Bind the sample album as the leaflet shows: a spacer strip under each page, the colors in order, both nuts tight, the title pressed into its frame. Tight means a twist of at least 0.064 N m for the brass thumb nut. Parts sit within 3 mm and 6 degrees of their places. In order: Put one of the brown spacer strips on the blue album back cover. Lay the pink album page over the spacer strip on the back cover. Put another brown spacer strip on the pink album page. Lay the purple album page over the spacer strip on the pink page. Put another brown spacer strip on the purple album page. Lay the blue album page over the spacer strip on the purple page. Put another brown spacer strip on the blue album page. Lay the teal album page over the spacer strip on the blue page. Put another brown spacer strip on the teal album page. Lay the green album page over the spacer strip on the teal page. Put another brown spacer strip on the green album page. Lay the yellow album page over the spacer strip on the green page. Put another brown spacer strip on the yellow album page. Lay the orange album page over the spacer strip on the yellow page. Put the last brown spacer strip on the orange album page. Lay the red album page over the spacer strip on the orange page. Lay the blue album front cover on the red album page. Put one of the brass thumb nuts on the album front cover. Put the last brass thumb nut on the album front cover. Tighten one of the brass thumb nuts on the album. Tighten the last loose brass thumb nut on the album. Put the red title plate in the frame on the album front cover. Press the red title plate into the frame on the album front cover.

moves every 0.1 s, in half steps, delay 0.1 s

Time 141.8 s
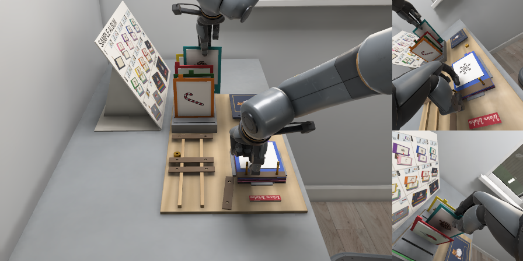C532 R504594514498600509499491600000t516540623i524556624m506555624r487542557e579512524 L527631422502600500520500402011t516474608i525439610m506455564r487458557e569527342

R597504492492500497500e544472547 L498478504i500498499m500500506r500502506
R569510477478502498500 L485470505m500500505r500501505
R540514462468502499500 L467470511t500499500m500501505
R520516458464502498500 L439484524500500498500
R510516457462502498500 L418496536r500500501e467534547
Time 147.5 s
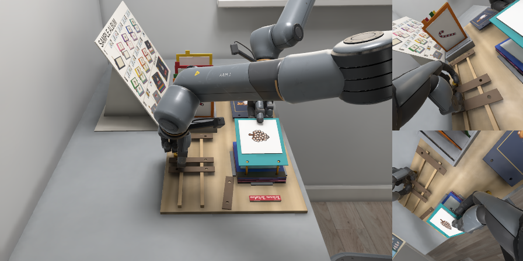C532 R535619454499525403491596525000t517539623i524556624m506554624r486543557e594534548 L487639439501600500519500402011t517473608i526434609m506457575r487460566e559553379

R502502498
R500502498
R498502500
R498502502
R500502502
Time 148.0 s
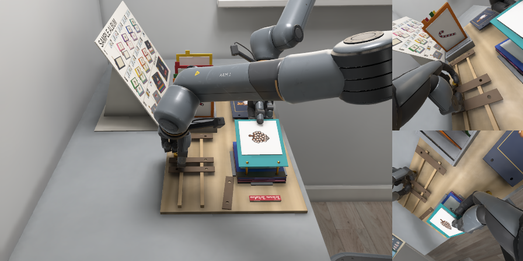C532 R535620454499525403491596525000t517539623i524556624m506554624r486543557e593535548 L487639439501600500519500402011t517473608i526434609m506457575r487460566e559553379

R502504502
R502504500e496494500
R500504500 L500502500
R498504498 L500504500
Rt501517494i499491497m500492497 L500504500
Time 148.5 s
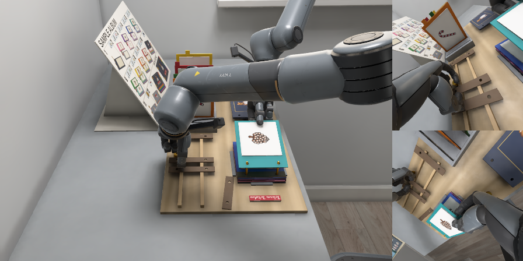C532 R535621454498525403491596525000t517539623i524556624m506554624r486543557e593534547 L487639439501600500519500402011t517473608i526434609m506457575r487460566e559553379

L500504500
R500500500
L502502500
L502502500
L500504500
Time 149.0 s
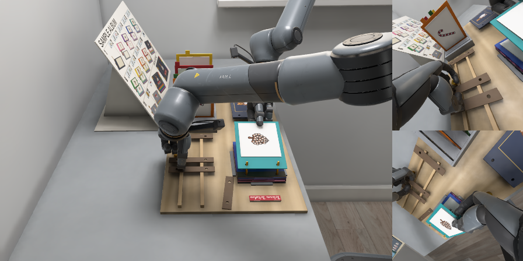C532 R535621454499525403491596525000t517539624i524556624m506554625r486543557e593535547 L487640439501600500519500402011t517473608i526434609m506457575r487460566e559554380

L500504500
hold
L500504498
hold
L500500500i500501500
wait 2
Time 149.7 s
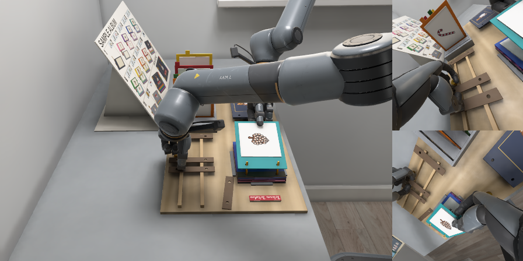C532 R535621454499525403491596525000t517539624i524556624m506554625r486543557e593535547 L487641439501600500519500402011t517473607i526434609m506457575r487460566e559554380

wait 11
Lt501500501
hold
hold
hold
Lt500497500i500504500
Lt500495500i500505500
hold
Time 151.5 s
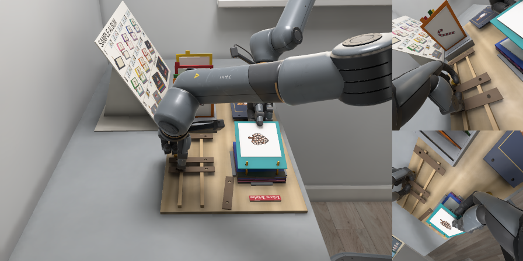C532 R535621454499525403491596525000t517539624i524556624m506554625r486543557e593535547 L487640439501600500519500402010t518472608i526435609m506457575r487460566e559554380

Li499505500
Lt500502500i500501500
Lt500500498i500503498m500500499r500500499
L500502498t500498498i500503498m500500497r500500497
Li500503498
